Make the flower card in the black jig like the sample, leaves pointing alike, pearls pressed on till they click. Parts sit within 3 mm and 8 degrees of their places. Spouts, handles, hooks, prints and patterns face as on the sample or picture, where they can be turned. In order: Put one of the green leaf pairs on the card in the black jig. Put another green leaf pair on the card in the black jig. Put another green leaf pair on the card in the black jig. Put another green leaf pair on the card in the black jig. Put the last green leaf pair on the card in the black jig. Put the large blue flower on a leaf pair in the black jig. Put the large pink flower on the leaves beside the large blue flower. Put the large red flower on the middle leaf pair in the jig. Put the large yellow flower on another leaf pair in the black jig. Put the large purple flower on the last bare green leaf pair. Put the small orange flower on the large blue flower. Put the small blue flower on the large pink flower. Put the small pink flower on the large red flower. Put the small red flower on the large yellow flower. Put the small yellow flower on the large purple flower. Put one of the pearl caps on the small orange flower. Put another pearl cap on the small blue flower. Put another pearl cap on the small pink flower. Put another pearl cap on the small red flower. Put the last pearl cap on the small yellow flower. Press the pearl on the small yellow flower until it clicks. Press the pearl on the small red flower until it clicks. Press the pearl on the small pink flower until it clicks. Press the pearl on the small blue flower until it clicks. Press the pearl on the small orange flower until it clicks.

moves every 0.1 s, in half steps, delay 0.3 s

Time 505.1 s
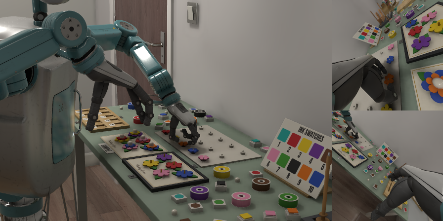C516 R477573499500600500591500542096t515488623i521606624m504606625e400551452 L515636643500600500419500558021t516478607i517428607m506456574e459556712

hold
Lt501495500i500505501
hold
Li501505500
Li501506500
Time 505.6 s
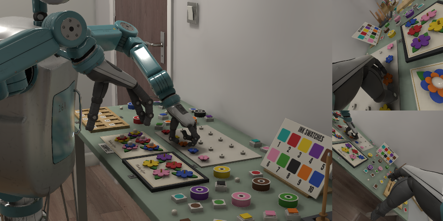C516 R477573499500600500591500542096t515488623i521606624m504606625e400551452 L515637643500600500419500558021t516478607i517428607m506456574e460556712

Lt500500499
Lt500502499i500501499m500500499
Lm500500498
L500498500t500498500i500502499m500500497
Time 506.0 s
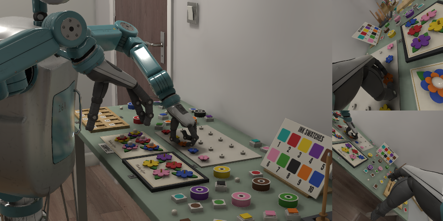C516 R477573499500600500591500542096t515488623i521606624m504606625e400551452 L515637643500600500419500558013t517474607i518434608m506456574e460556712

L500496500t500498500
L500494500m500500498
L500490500
L500484500
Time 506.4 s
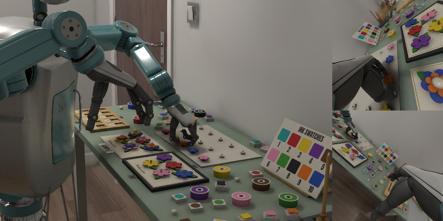C516 R477573499500600500591500542096t515488623i521606624m504606625e400551452 L515636643500600500419500558014t517475606i517435608m506456572e460556712

L500472492
L499452476
L500444452
L499450424e549478470
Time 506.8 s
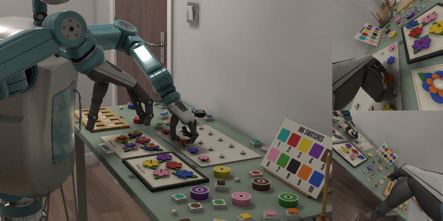C516 R477573499500600500591500542096t515488623i521606624m504606625e400551452 L515634643500600500418500558013t517474607i517435608m506456570e459555712

L499466404e572482448
L500480394e582490431
L498494390e583500423
L498498388e579502413
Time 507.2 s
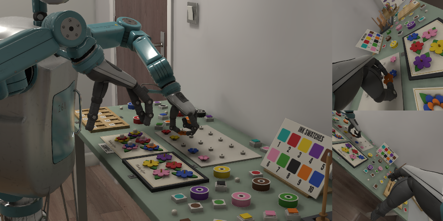C516 R477573500500600500591500542096t515488623i521606624m504606625e400551452 L514623631500600500419500558013t517474607i517435608m506456570e464552709

L500504388
L500512390
L500524394
L498534398e543530399
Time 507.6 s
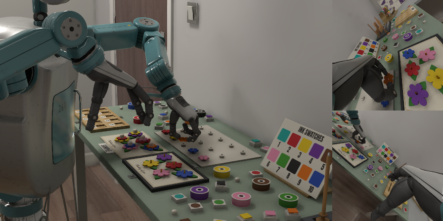C516 R477573499500600500591500542096t515488623i521606624m504606625e400552452 L514622608500600500419500558013t517474607i517435608m506456570e481551694

L497534414
L498528438
L499518466
L500508486
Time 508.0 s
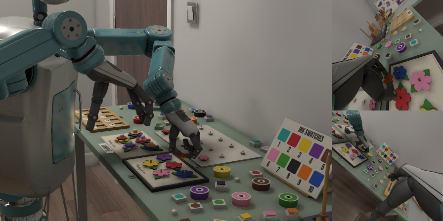C516 R477573499500600500591500542096t515488623i521606624m504606625e400551452 L514627586500600500419500558013t517474607i517435608m506456570e493556673

hold
hold
hold
L500506502
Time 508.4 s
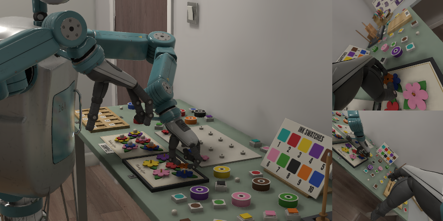C516 R477573499500600500591500542096t515488623i521606624m504606625e400551452 L514630579500600500418500558013t517474607i517435608m506456570e495560664

L502510500500498500500
L502514500
L500512500
L500514500
L500512500
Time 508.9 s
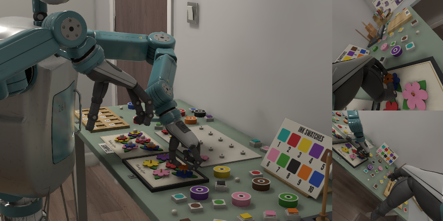C516 R477573499500600500591500542096t515488623i521606624m504606625e400551452 L514632579500600500418500557013t517474607i517435608m506456570e495560664

L500510500i500501500
Lt500501500i500499500
Lt500502500i500498500
Lt500503500i500498500
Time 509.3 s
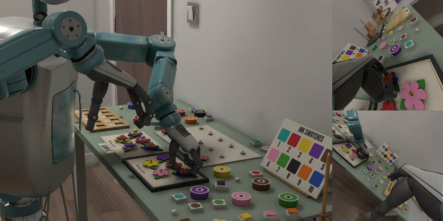C516 R477573499500600500591500542096t515488623i521606624m504606625e400551452 L514634579500600500418500557013t517474607i517435608m506456570e495562663

Lt500503500i500497500
Lt499503500i499495500m500500502
Lm500500503
hold
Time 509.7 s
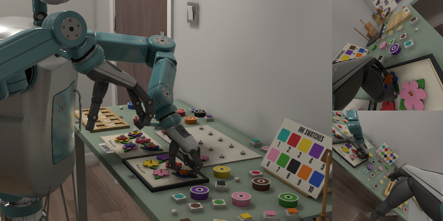C516 R477573499500600500591500542096t515488623i521606624m504606625e400551452 L514635579500600500418500557017t517476607i517433608m506456570e495563663

Lm500500502
Lt500499500i500500499
L500496500
L500490500
L500484500
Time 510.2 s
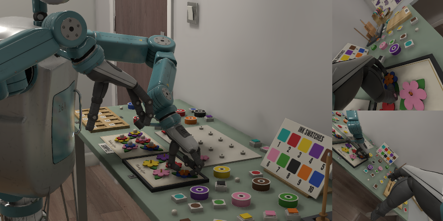C516 R477573499500600500591500542096t515488623i521606624m504606625e400551452 L514635579500600500418500557021t516479607i517428608m506457574e495563663

L502474508e500476508
L503456520e497462522
L507446540
L512452566
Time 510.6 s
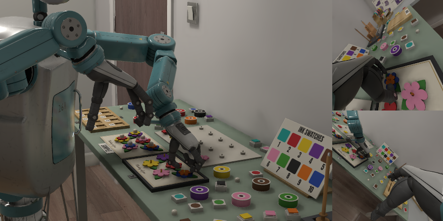C516 R477573499500600500591500542096t515488623i521606624m504606625e400551452 L514632579500600500418500557021t516478607i517428607m506457574e495562664

L515466587
L515480597e459478591
L517496601e453484586
L516512603e447496584
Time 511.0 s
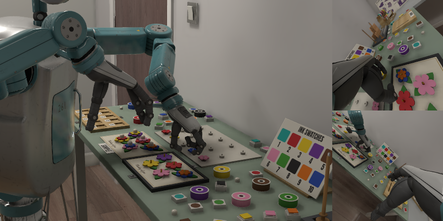C516 R477573499500600500591500542096t515488623i521606624m504606625e400551452 L516622590500600500418500557020t516478607i517428607m506457574e493554672

L517528601e447506574
L517542595e450514562
L515544581e458514547
L508538560
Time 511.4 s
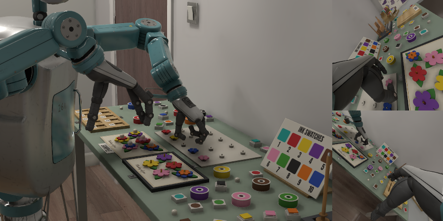C516 R477573499500600500591500542096t515488623i521606624m504606625e400551452 L519623611500600500418500557020t516478607i517428607m506457574e483551691

L505526536
L504512514
hold
L500500500500502500500
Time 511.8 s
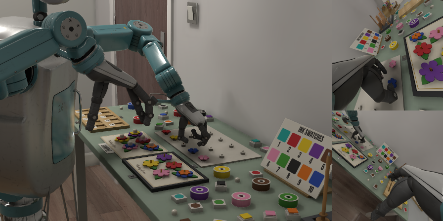C516 R477573500500600500591500542096t515488623i521606624m504606625e400551452 L522631626500600500418500557020t516478607i517428607m506457574e474554701

hold
hold
L500508498
L500516498
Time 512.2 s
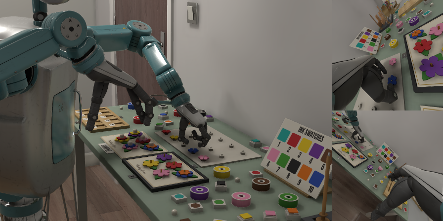C516 R477573499500600500591500542096t515488623i521606624m504606625e400551452 L522632627500600500419500558020t516478607i517428607m506457574e473555702

L500520500
L502520500
L500516500
L500508500
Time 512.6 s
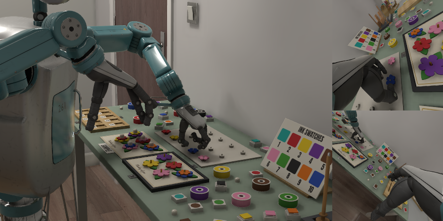C516 R477573499500600500591500542096t515488623i521606624m504606625e400551452 L522634627500600500419500558020t516478607i517428607m506457574e473556702

hold
L500502500
Lt501497500i500502500
Lt501495500i500505500
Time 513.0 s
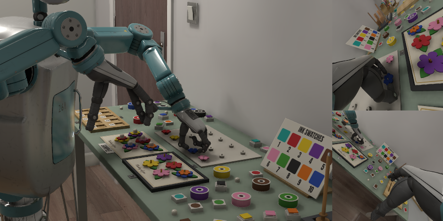C516 R477573499500600500591500542096t515488623i521606624m504606625e400551452 L522636627500600500419500558020t516478607i517428607m506457574e474557701

hold
Li501505501
Lt500498500i500505500
Lt500500499i500501500
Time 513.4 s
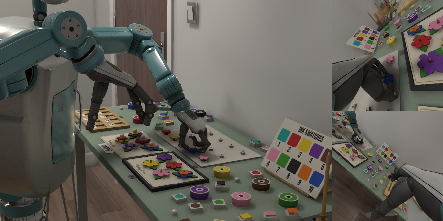C516 R477573499500600500591500542096t515488623i521606624m504606625e400551452 L522637627500600500419500558016t517475607i517431607m506457574e474558701

Lt500501499i500501499m500500499
Li500500499m500500498
Lt500499500i500502499m500500497
L500498500
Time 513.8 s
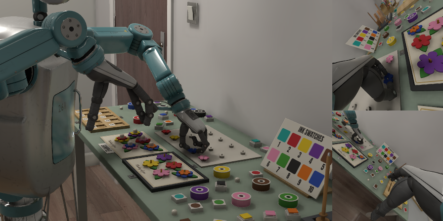C516 R477573499500600500591500542096t515488623i521606624m504606625e400551452 L522636627500600500419500558013t517474606i517434608m506457574e474557701

L500496500
L500494500m500500499
L500492500
L500488500
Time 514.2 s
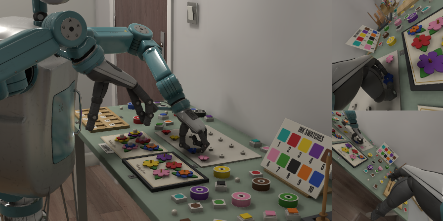C516 R477573499500600500591500542096t515488623i521606624m504606625e400551452 L522636627500600500419500558013t517474606i517435607m506456571e474557701

L498480498
L492462486
L485446469
L472446443e523474477
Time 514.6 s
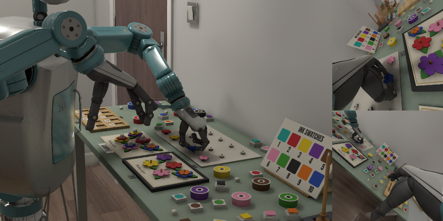C516 R477573499500600500591500542096t515488623i521606624m504606625e400551452 L522634627500600500419500558013t517474607i517435607m506456570e474557702

L461456423
L453474408502500500500
L449490402
L447506400e557516418
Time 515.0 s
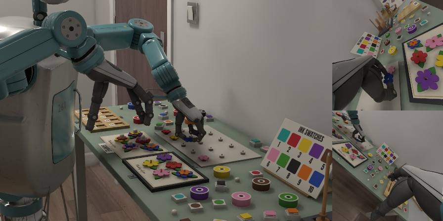C516 R477572500500600500591500542096t515488623i521606624m504606625e400551452 L518624618500600500419500558013t517474607i517435607m506456570e475553700

L449516402e553520408
L449528406e547528404
L455536414
L466534435
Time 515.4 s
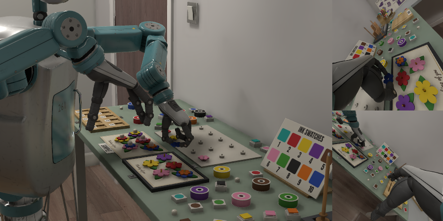C516 R477573499500600500591500542096t515488623i521606624m504606625e400551452 L507623598500600501418500558013t517474607i517435607m506456570e486554686

L477524457
L489512478
hold
L500500500
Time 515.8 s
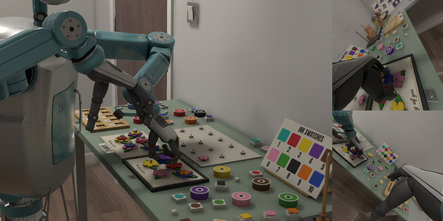C516 R477573499500600500591500542096t515488623i521606624m504606625e400552452 L499629582500600501418500558013t517474607i517435607m506456570e494561667

hold
hold
L500506502
L500510502498498500500
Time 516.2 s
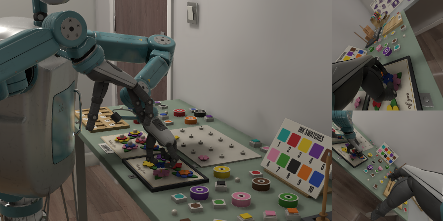C516 R477573499500600500591500542096t515488623i521606624m504606625e400552452 L498630580500600501418500558013t517474607i517435607m506456570e495562664

L500514502
L500514502
L500514502
L500512500i500501500
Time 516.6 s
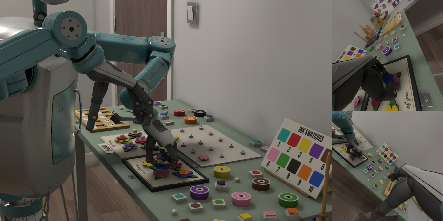C516 R477573499500600500591500542096t515488623i521606624m504606625e400552452 L498632581500600500418500557013t517474607i517435607m506456570e495563664

L500508500
L500504500t500501500i500499500
L500502500t500502500
Lt500503500i500498500
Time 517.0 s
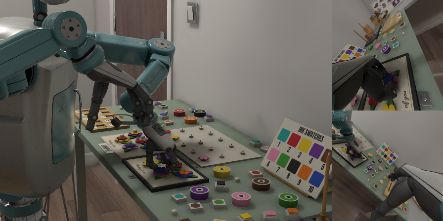C516 R477573499500600500591500542096t515488623i521606624m504606625e400552452 L498634581500600500418500557013t517473607i517434608m506456570e494566664

Lt500503500i500497500
Lt499503500i499495500m500500502
Lm500500503
Lt500501500m500500503
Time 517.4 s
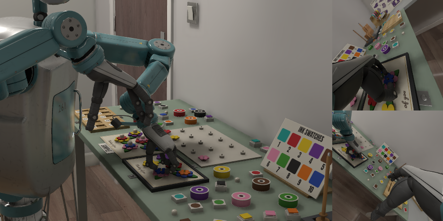C516 R477573499500600500591500542096t515488623i521606624m504606625e400552452 L498635581500600500418500557016t517476606i517433608m506456570e494566664

L500498500
L500494500m500500501
L500490500
L500484500e502484500
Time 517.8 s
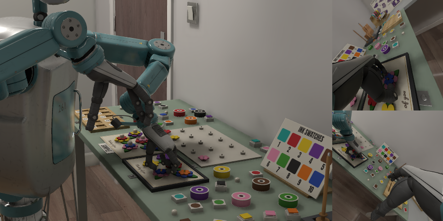C516 R477573499500600500591500542096t515488623i521606624m504606625e400552452 L498635581500600500418500557021t516478606i517428608m506457573e494566664

L506474506e502474506
L514458512e499464520
L529452527e493460538
L545456542e486458554
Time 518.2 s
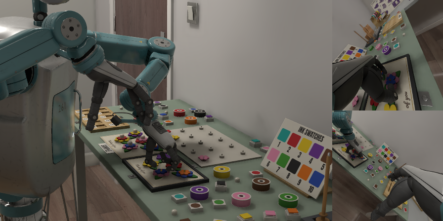C516 R477573499500600500591500542096t515488623i521606624m504606625e400552452 L498632581500600500418500557021t517478606i517428608m506457574e494564664

L558470556
L564484562500502500500
L568498564
L568512564
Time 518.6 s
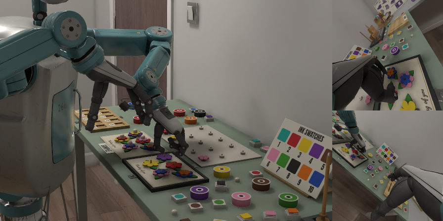C516 R477573499500600500591500542096t515488623i521606624m504606625e400551452 L505623588500600500418500557021t517478606i517428608m506457574e493556671

L566526562
L562538558e483506529
L552540550
L539532535502500500500
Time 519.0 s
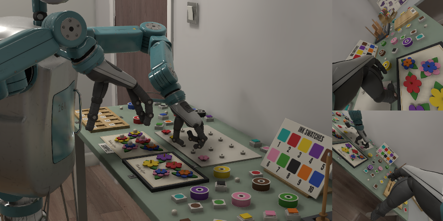C516 R477573499500600500591500542096t515488623i521606624m504606625e400551452 L519624601500600499419500558021t517478606i517428608m506457574e487554684

L521522521
hold
hold
hold
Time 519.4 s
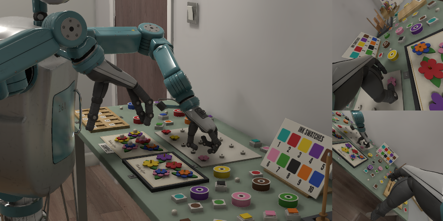C516 R477573499500600500591500542096t515488623i521606624m504606625e400551452 L529631610500600500419500558021t517478606i517428608m506457574e485555688

L500508500
L500518502
L500522502
L500518500
L500514498498500500500
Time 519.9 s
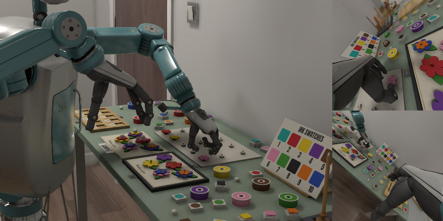C516 R477573499500600500591500542096t515488623i521606624m504606625e400551452 L529632611500600500419500558021t517478606i517428608m506457574e485556688

L500508498
hold
hold
Lt500497500i500503500
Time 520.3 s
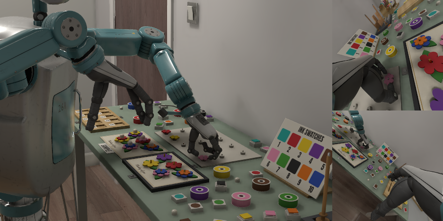C516 R477573499500600500591500542096t515488623i521606624m504606625e400551452 L529636611500600500419500558021t517478606i517428608m506457574e485559688

Lt501495500i501505500
Li501505500
Lt500497500i500505500
Lt500498500i500505500
Lt499502500i500501500
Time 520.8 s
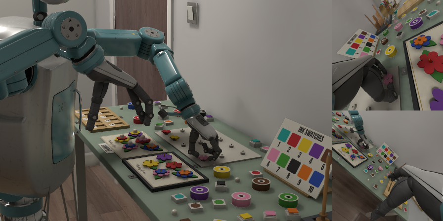C516 R477573499500600500591500542096t515488623i521606624m504606625e400551452 L529636611500600500419500558017t517476607i517431608m506457574e485559688

Lm500500499
Lt500501499i500500499m500500498
L500498500t500498499i500503499m500500497
L500494500
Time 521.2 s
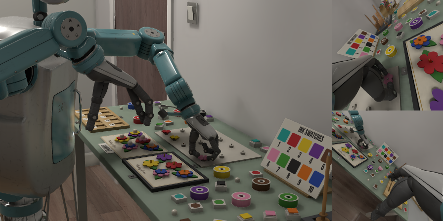C516 R477573499500600500591500542096t515488623i521606624m504606625e400551452 L529636611500600500419500558013t517474607i517435608m506457574e485559688

L500492500
L500488500m500500499
L498478500
L488456492
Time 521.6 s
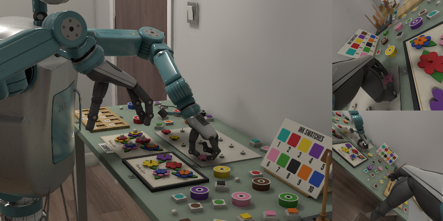C516 R477573499500600500591500542096t515488623i521606624m504606625e400551452 L529636611500600500419500558013t517474606i518435608m506457571e485559688

L473440481e500464502
L451446466
L434468454
L424502447
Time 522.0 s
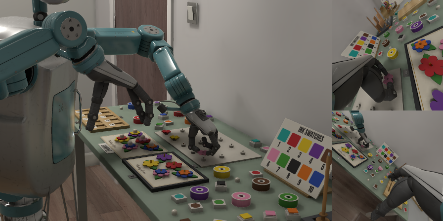C516 R477573500500600500591500542096t515488623i521606624m504606625e400551452 L528631610500600500419500558013t517474606i517435608m506457570e484556689

L426528447
L441536458
L461532473
L480518487e507510484
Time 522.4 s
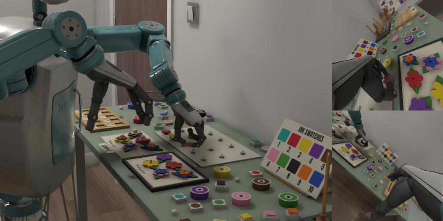C516 R477573499500600500591500542096t515488623i521606624m504606625e400551452 L516624602500600500419500558013t517474606i517435608m506457570e486554686

L494508496
hold
hold
hold
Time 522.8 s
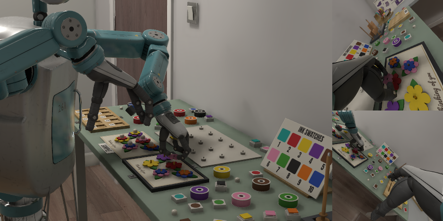C516 R477573499500600500591500542096t515488623i521606624m504606625e400551452 L507630595500600500419500558013t517474606i518435608m506457570e489560680

hold
L500504500
L500510500502498500500
L500514498
L500514498
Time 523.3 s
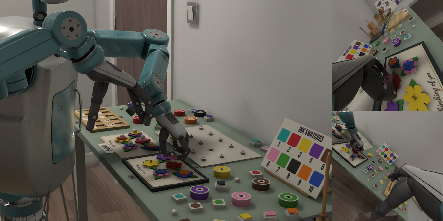C516 R477573499500600500591500542096t515488623i521606624m504606625e400551452 L507630595500600500419500558013t517474606i518435608m506457570e489560680

L500514500
L500512502i500501499
L500508500i500501500
L500504500t500501500i500499500
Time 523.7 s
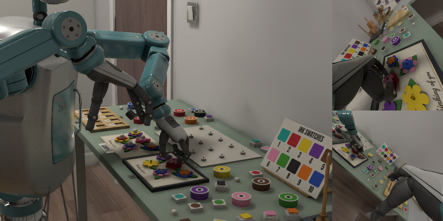C516 R477573499500600500591500542096t515488623i521606624m504606625e400551452 L507633595500600500418500557013t517474606i518435608m506457570e489561679

Lt500502500i500499500
Lt500503500i500498500
Lt500503500i500497500
Lt499503500i499494500m500500502
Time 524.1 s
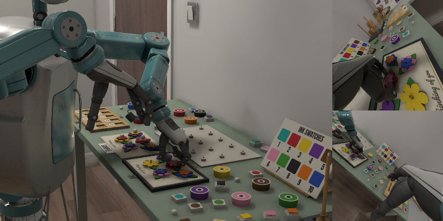C516 R477573499500600500591500542096t515488623i521606624m504606625e400551452 L507635595500600500418500557014t517474606i517435608m506457570e489563679

Lt500501500m500500503
Lm500500503
Lm500500502
hold
